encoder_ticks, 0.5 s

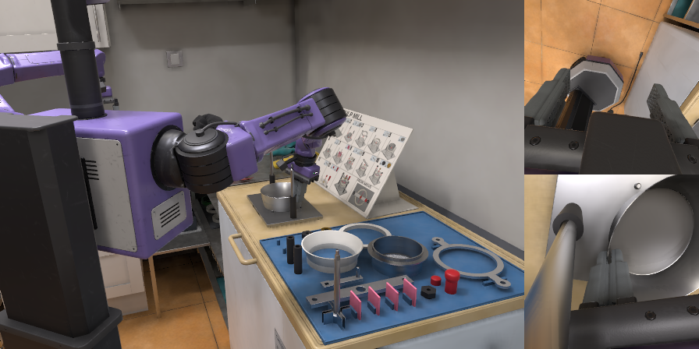R joints 105 35 50 72 105 66 -154, 620 -234 56, 8 19 -98, 36 91 21, 4. L joints 158 60 32 99 82 112 -148, 470 380 292, 0 0 -100, 70 -71 0, 94. Torso joints 688. Base. Camera -587 -645 567, 87 38 -32, 39 -92 -5
3244,2443,2616,2865,3238,2804,297,4,3844,2730,2409,3178,2978,3317,365,94,688,0,0,2048

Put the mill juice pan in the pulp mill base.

3243,2442,2616,2863,3239,2808,295,16,3844,2729,2409,3178,2978,3318,365,94,688,0,0,2048
